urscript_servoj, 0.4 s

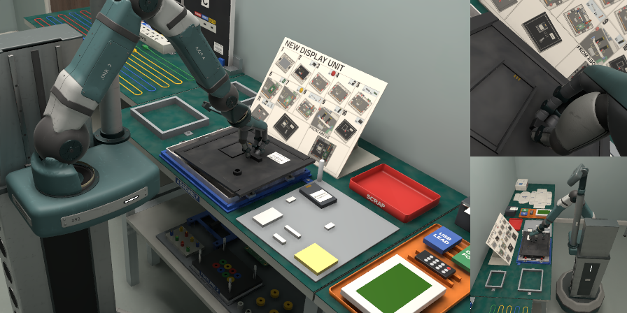R joints -87 28 120 -5 -3, 75 527 71, 3 0 -100, 1 100 0, 8, tips 16 34 124, 22 56 125, 5 57 125. Torso joints 575. Base. Camera 1090 -365 900, -66 54 -53, 61 79 4
servoj([-1.5165, 0.4908, 2.0897, -0.0896, -0.0537])
rq_move(234)
set_thumb([0.016, 0.034, 0.124])
set_index([0.022, 0.056, 0.125])
set_middle([0.005, 0.057, 0.125])
set_torso([0.575])
set_base([0.000, 0.000, 0.0000])

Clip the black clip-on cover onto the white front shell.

servoj([-1.5590, 0.4915, 2.0831, -0.0731, 0.0162])
rq_move(255)
set_thumb([0.021, 0.068, 0.107])
set_index([0.019, 0.035, 0.115])
set_middle([0.005, 0.046, 0.120])
set_base([0.000, 0.000, 0.0006])
